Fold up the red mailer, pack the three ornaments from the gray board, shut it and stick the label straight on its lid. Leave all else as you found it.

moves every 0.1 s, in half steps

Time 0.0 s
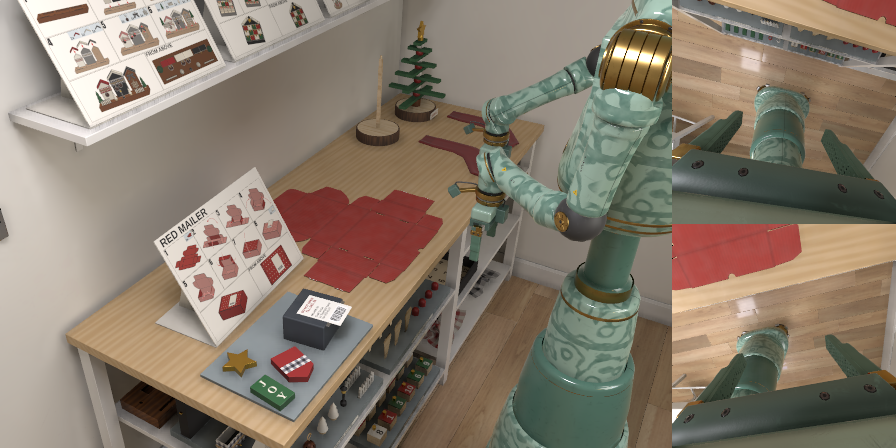C533 R608730663499600501552500586110e673643666 L587730583500600499551501586110e614667517

hold
B501498500
B505494500
B511489499
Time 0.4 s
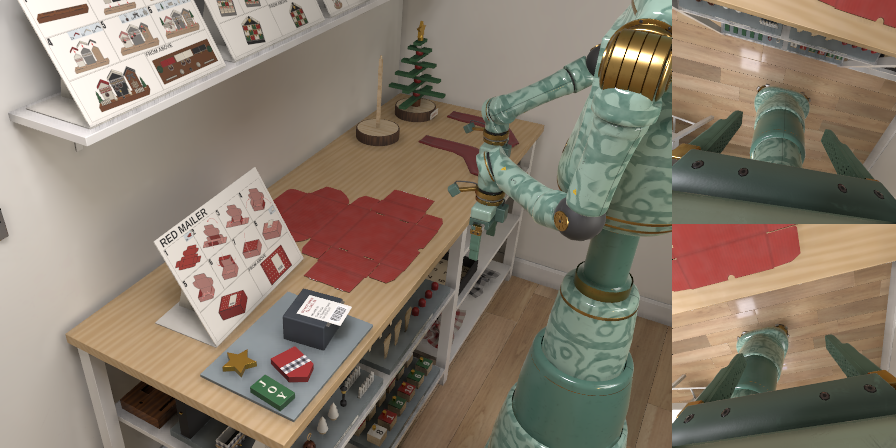C533 R607730664499600501552500586110e672643668 L587730585499600500551501586110e614667518

B516484499
B520479499
B524474499
B528471499
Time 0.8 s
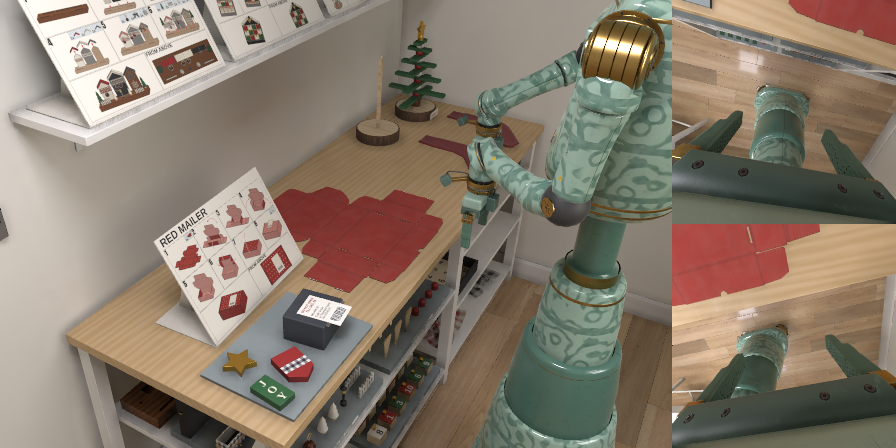C533 R605730678499600501552500585110e670643680 L584730598500600499552501586110e611667530

B530469499
B531468498
B531467498
B530468499
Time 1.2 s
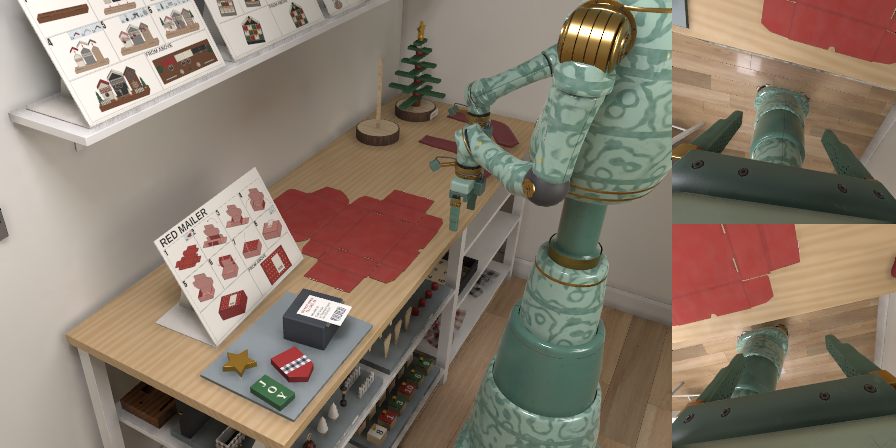C533 R601730697499600500552500585110e667643698 L580730618500600499552501585110e606667549

B528470499
B525474499
B522478499
B518482499
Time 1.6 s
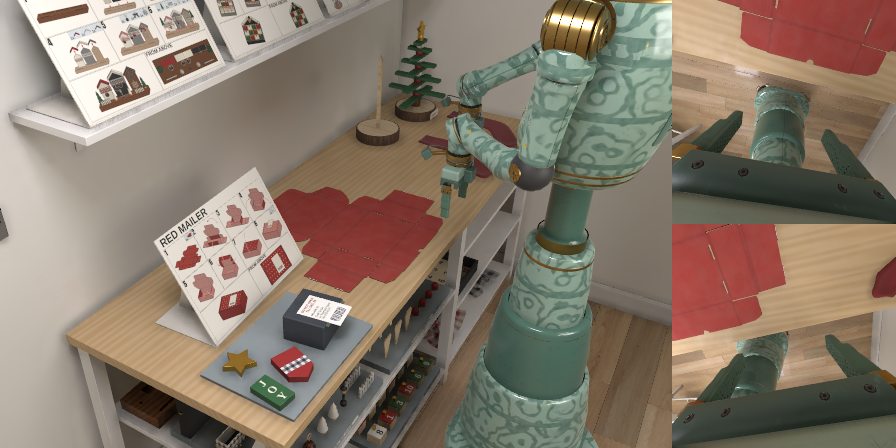C533 R598730712499600500553500585110e663643713 L577730632500600499552501585110e603667564

B513486499
B507492500
hold
hold
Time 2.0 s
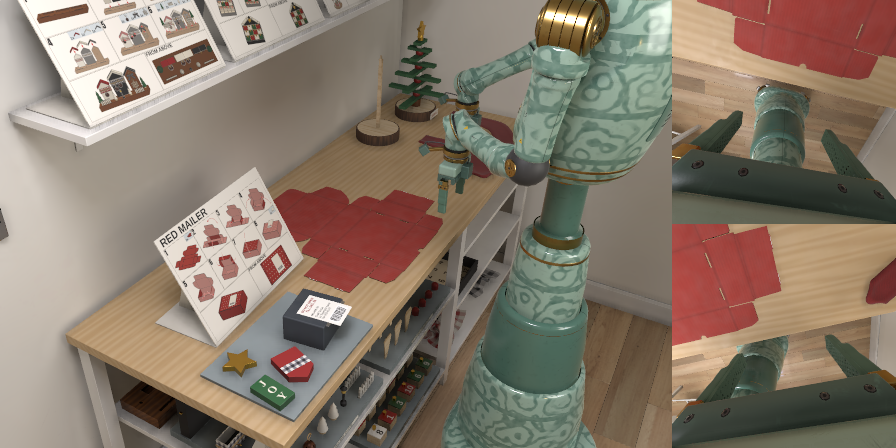C533 R597730716499600500553500585110e662643718 L576730636500600499552501585110e602667569

hold
hold
hold
hold
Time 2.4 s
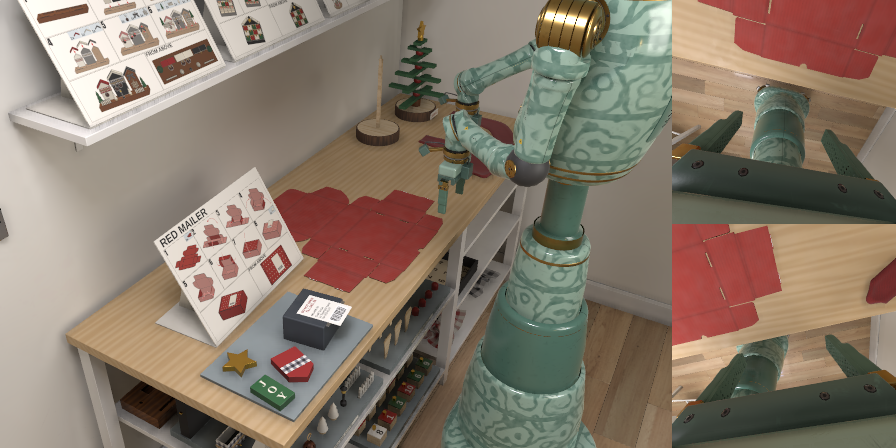C533 R597730716499600500553500585110e662643718 L576730636500600499552501585110e602667569

hold
R501498498
hold
hold
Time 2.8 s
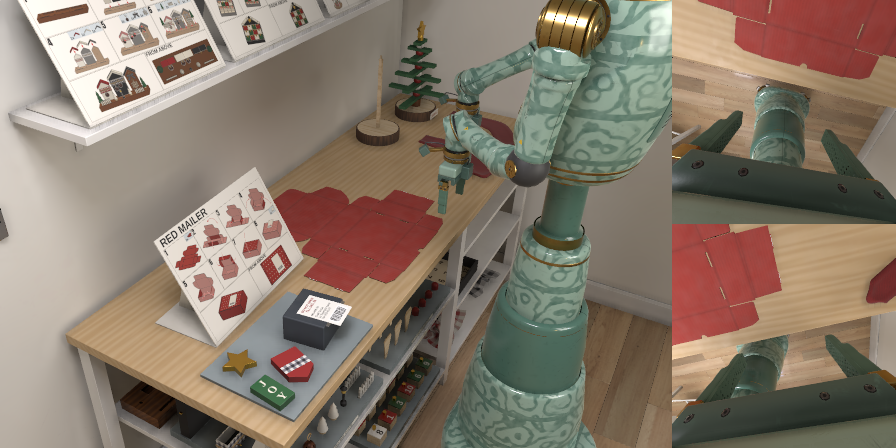C533 R597730715499600501553500585110e663643718 L576730636500600499552501585110e602667569

hold
L496498505502502501500
L484494515504506501500e475498506
L471490526506510502500e452494508
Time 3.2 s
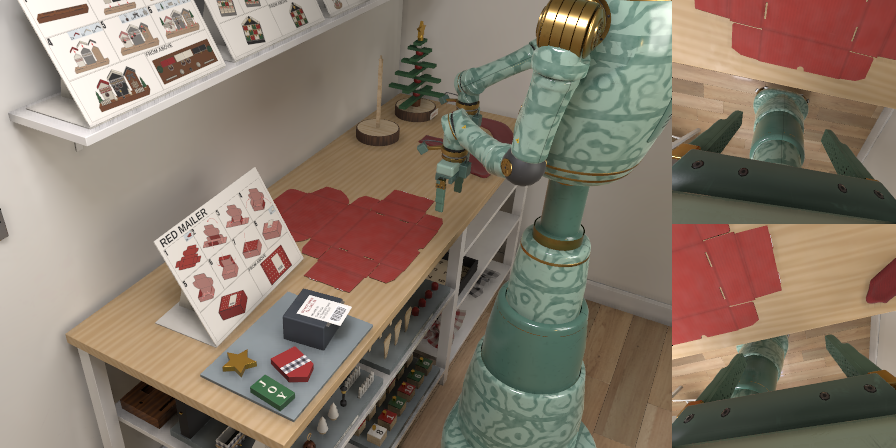C533 R598730715499600501553500585110e663643718 L574730638499600501555500584110e600667570

L458486534508514503500e436490513
L445482540508516503500e422482514
L431478539508516503500e408474518
L417472536508516503500e398462518
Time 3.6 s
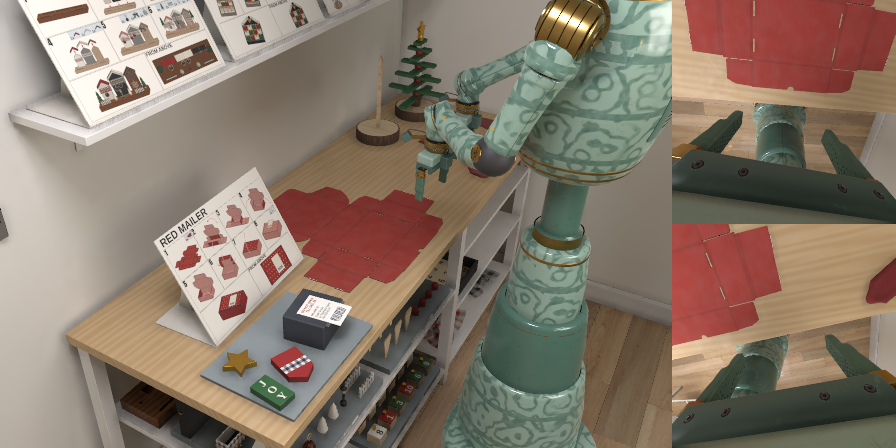C533 R597730715499600501553500585110e663643718 L561726647497600507564497577110e584663573

L401466528505514504500e389450517
L383458517502510505500e386438514
L369450508502504507500e388426510
L358438497501498509500e394416506
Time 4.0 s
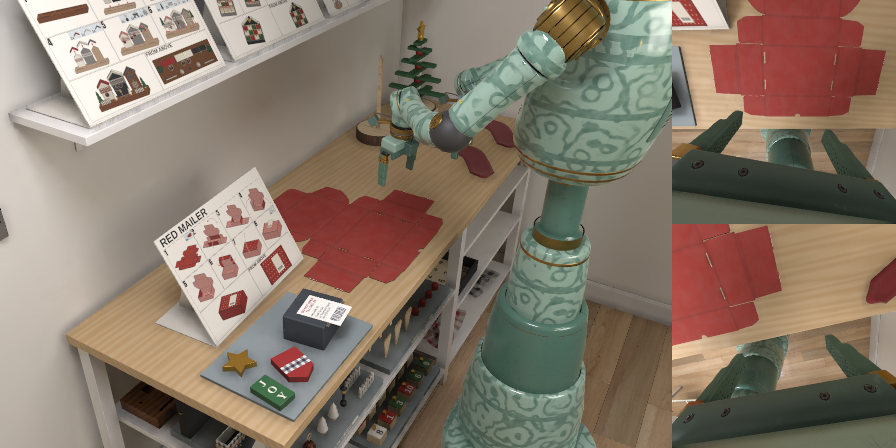C533 R597730715499600501553500585110e663643718 L536716650493599509569499573110e560650577

L353428489501494509500e404408501
L351418482504490508500e416406497
L356410475505486508500e428406493
L369408474505484510500e444412490
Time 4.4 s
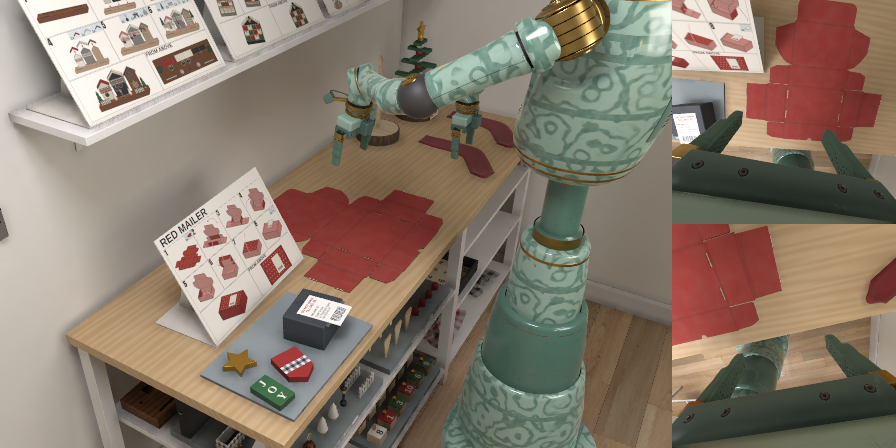C533 R597730715499600501553500585110e663643718 L505699647485598510562501578110e542630577

L384412473507484509500e455420490
L405420474508486507500e464432487
L425434477506486506500e476448489
L449452483504490506500e486466493
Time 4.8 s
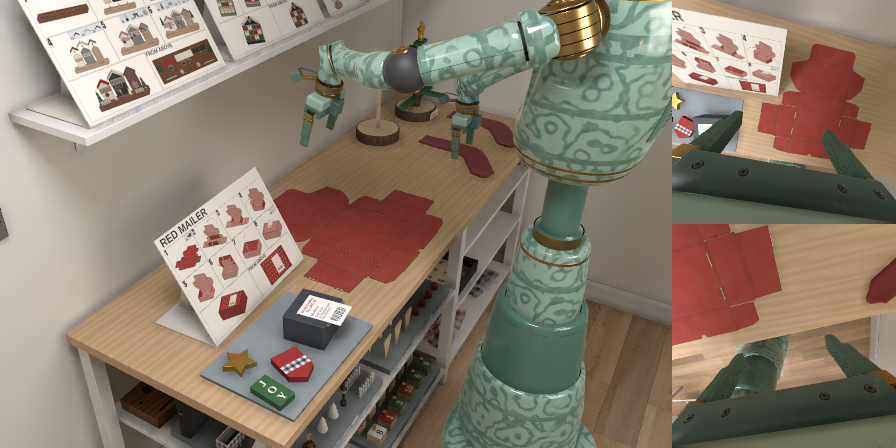C533 R597730715499600501553500585110e663643718 L485683642479597513553500585110e534615574

L475474493e492480497
L492490497
hold
hold
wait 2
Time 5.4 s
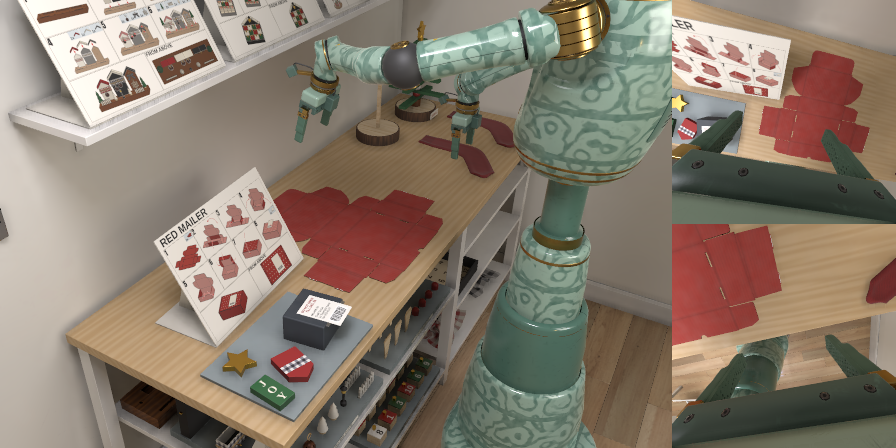C533 R597730715499600501553500585110e663643718 L483681641478597514553500585110e533613574

R488456504501500503494
R476416508501500503483
R464402512503500503500
R451412516502500505483
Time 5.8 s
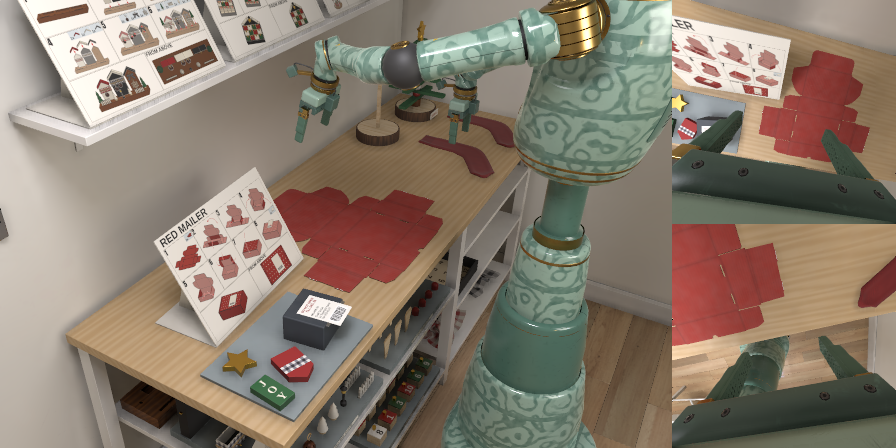C533 R593716717497600502553500585093e662638722 L484681641478597514553500585110e533613574

R435424521504500506500
R421434524504500508481
R413440528505500508500
R411444529507500511481
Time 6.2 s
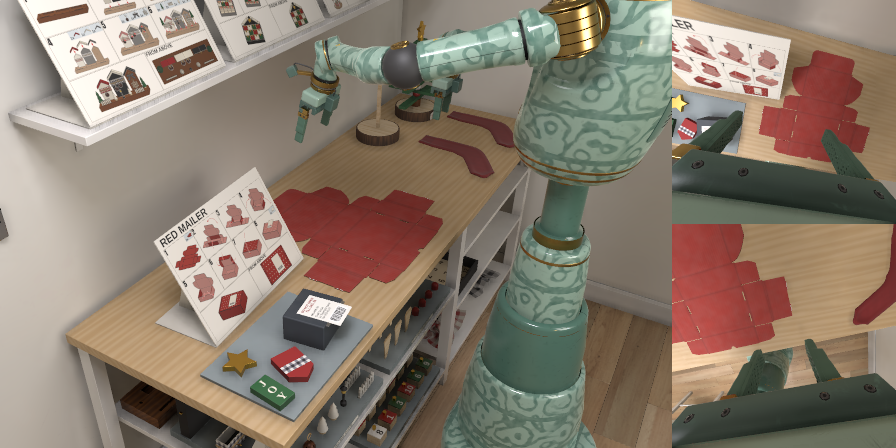C533 R577702722492600505553500585057e652634724 L483681641478597514553500585110e533613574

R409448527507500511500
R409448527507500511481
R409446529507500511500
R408446530507500511481
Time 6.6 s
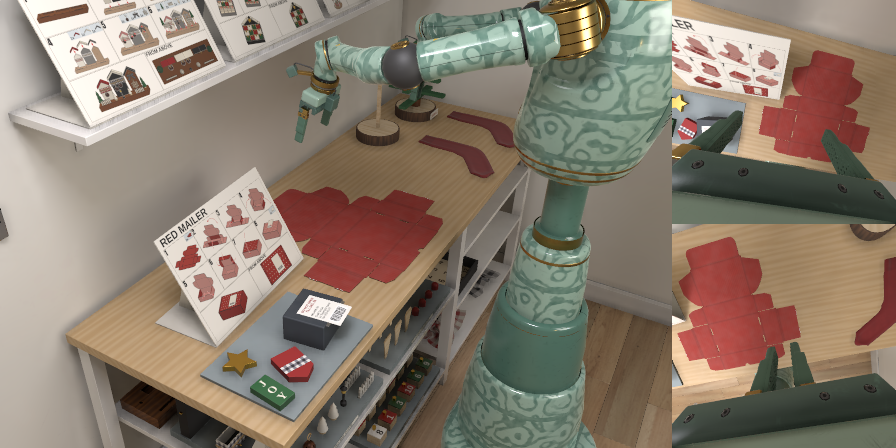C533 R557691729485598509553500585019e638630721 L484681641478597514553500585110e533613574

R413448528507500511500
R423452525507500511500
R449468518
R476486506503500503500
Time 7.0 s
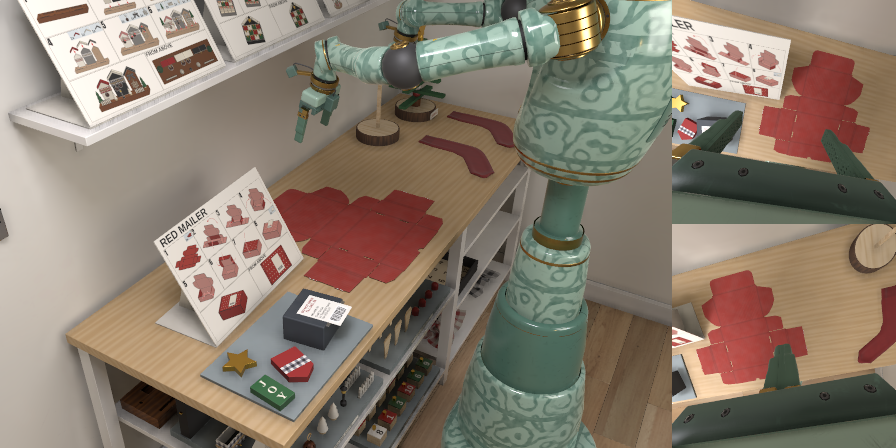C533 R542681734479597513553500585000e625624716 L483681641478597514553500585110e533613574

R495496502
hold
hold
hold
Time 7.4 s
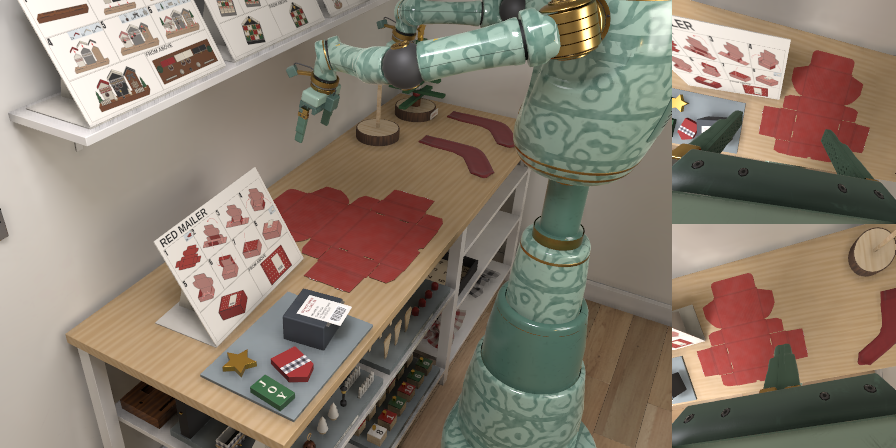C533 R541681734478597513553500585000e624624716 L483681641478597514553500585110e533613574

hold
R501504498 L501504498
R501510498e501514498 L501510498e503520499
R500518500e501526498 L502518501e503534499
R502526501e501534498 L502526501e503540499
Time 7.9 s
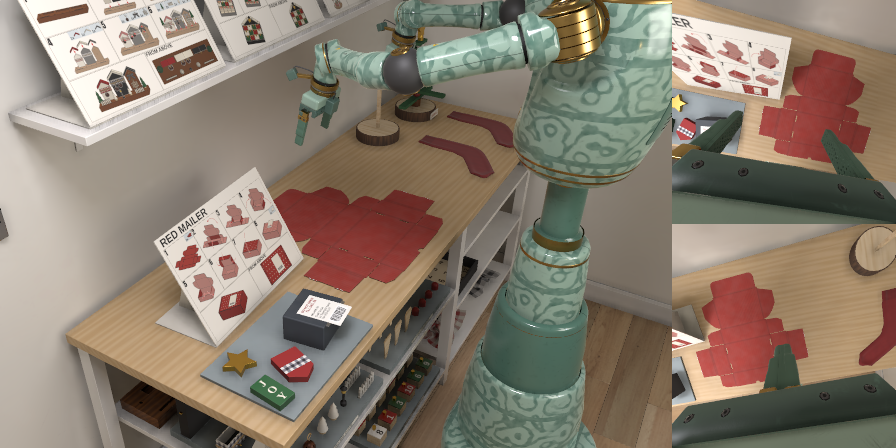C533 R541683734478597513553500585000e624626716 L484683641478597514553500585110e533617574

R500534500e501540498 L500534500e503544499
R500542500e501548498 L500542500e502550501
R503548499e501554496 L500548500e502556501
R502552501e500554494 L500552500e504558501
